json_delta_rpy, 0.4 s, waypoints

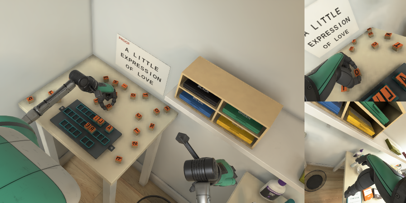R 544 -54 273, 0 0 -100, 100 0 0, 96, tips 15 -12 123, 21 106 124, 4 106 125, -13 107 122, -28 104 102. L 458 494 27, 5 -20 -98, -98 -22 0, 15, tips 15 -26 124, 16 -68 125, 6 -43 74, -10 -41 66, -21 -39 60. Base. Camera 132 -235 1060, 39 50 -77, 87 -47 13

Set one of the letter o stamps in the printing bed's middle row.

{"right": {"position": {"x": -0.2, "y": -0.1, "z": -0.1}}, "left": {"position": {"x": 0.0, "y": 0.0, "z": -4.0}, "rotation": {"roll": 0.1, "pitch": -0.1, "yaw": 0.0}, "grip": 0.08, "thumb": {"thumb_x": 0.0, "thumb_y": -3.8, "thumb_z": 0.0}, "index": {"index_x": 0.1, "index_y": 7.4, "index_z": 0.1}, "middle": {"middle_x": 0.0, "middle_y": -0.3, "middle_z": 0.6}, "ring": {"ring_x": 0.0, "ring_y": 0.0, "ring_z": -0.7}, "little": {"little_x": 0.4, "little_y": 0.0, "little_z": -0.5}}, "base": {"forward": -0.6, "left": 0.5, "turn_left": 0.0}}
